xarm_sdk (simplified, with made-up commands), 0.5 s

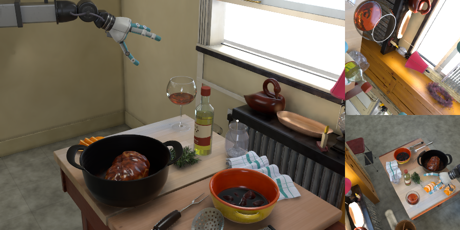R 785 390 409, 75 40 -52, 46 25 85, 142, tips 0 -82 147, 71 41 147, -71 41 147. Camera 1131 -999 780, -16 89 -42, 98 18 1
arm.set_servo_cartesian([784.8, 389.9, 408.6, 121.5, 0.4, 118.3])
arm.set_gripper_position(850)
arm.move_thumb(0.0, -81.8, 146.7)
arm.move_index(70.7, 40.8, 146.7)
arm.move_middle(-70.7, 40.8, 146.7)

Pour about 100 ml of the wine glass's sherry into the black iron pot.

arm.set_servo_cartesian([785.6, 389.5, 354.7, 120.5, 0.4, 118.4])
arm.move_middle(-70.7, 40.8, 146.8)
